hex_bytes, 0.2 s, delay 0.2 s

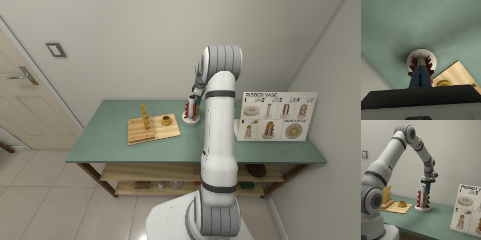R 116 561 702, 0 100 0, -40 0 -91, 2. Camera 1525, 0 72 70, 100 0 0

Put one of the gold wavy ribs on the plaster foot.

7F880280A800800800FFF
